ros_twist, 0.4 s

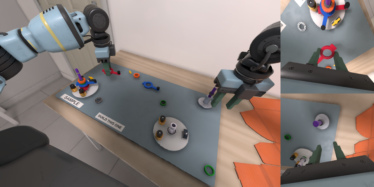R 540 -138 106, 1 0 -100, 21 -98 0, 39. L 575 337 96, 1 1 -100, 87 49 1, 44. Base. Head 22 47. Camera 217 30 411, 63 26 -73, 38 -93 0

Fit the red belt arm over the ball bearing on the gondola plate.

right_twist: {linear: {x: 0.000, y: 0.000, z: 0.000}, angular: {x: 0.00, y: 0.00, z: 0.00}}
right_gripper: {position: 0.039}
left_twist: {linear: {x: -0.095, y: -0.213, z: 0.019}, angular: {x: -0.01, y: 0.01, z: 0.63}}
left_gripper: {position: 0.034}
cmd_vel: {linear: {x: 0.000, y: 0.000}, angular: {z: 0.000}}
head: {pan: 0.00, tilt: 0.00}
